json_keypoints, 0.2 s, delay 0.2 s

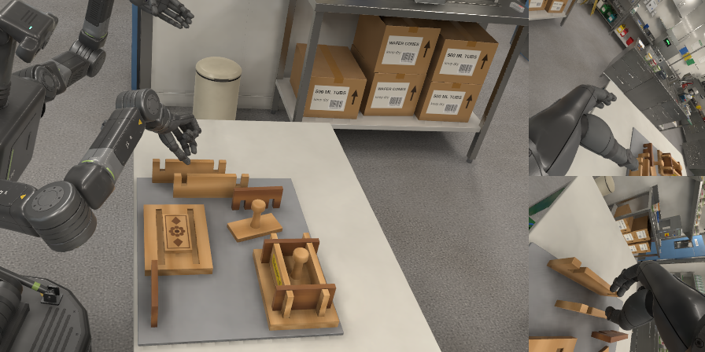R 524 16 996, 54 -3 -84, 5 100 0, 25, tips 15 28 124, 23 68 126, 6 67 125, -10 40 66, -21 39 60. L 410 414 1175, 61 -77 -19, -72 -63 28, 96, tips 15 12 123, 21 -106 124, 4 -106 125, -13 -107 122, -28 -104 102. Base. Camera 653 -1154 1808, 4 81 -58, 99 5 14
{"right": {"points": [458.7, 19.5, 1096.4, 522.6, -6.2, 995.6, 524.8, 38.4, 995.6], "thumb": [15.3, 27.9, 124.1], "index": [23.4, 67.7, 125.6], "middle": [6.2, 67.4, 124.9], "ring": [-9.7, 40.3, 65.8], "little": [-21.3, 39.0, 59.7]}, "left": {"points": [336.6, 506.3, 1197.5, 367.8, 376.9, 1191.4, 451.3, 450.5, 1158.9], "thumb": [15.0, 12.0, 123.1], "index": [21.1, -105.7, 124.2], "middle": [4.0, -106.2, 125.3], "ring": [-12.6, -106.9, 121.5], "little": [-28.2, -104.4, 102.2]}, "base": [0.0, 0.0, 0.000]}

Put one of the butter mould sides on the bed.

{"right": {"points": [459.3, 37.2, 1087.3, 527.2, 28.1, 986.2, 518.2, 72.9, 986.4], "thumb": [15.3, 26.8, 124.1], "index": [23.7, 67.4, 125.0], "middle": [6.3, 67.2, 124.9], "ring": [-9.8, 40.8, 65.9], "little": [-21.0, 39.0, 60.1]}, "left": {"points": [336.7, 506.3, 1197.5, 367.9, 376.8, 1191.3, 451.5, 450.5, 1158.9]}, "base": [-0.2, -0.2, 0.000]}
